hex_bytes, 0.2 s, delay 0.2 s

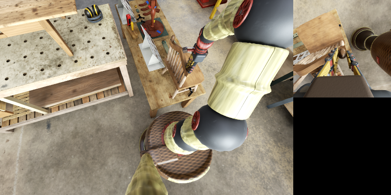R 289 717 486, 0 100 0, -3 0 -100, 28. Base. Camera 1236, 0 93 36, 100 0 0

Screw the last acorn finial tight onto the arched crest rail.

8058017F780780BD49FFF800800800
